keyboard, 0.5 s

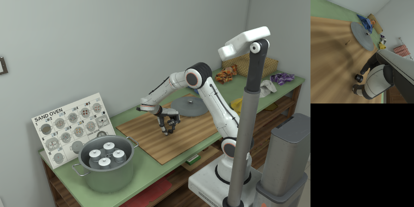R 70 1073 1467, 24 97 -11, 63 -6 78, 26, tips 27 32 178, 22 97 178, 9 62 105, -14 57 93, -31 55 84. Base. Camera 1110, -1 51 86, 100 2 0

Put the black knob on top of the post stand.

> d5 r1 s2 i11 q2 j17 x5 thumb -5 3 -1
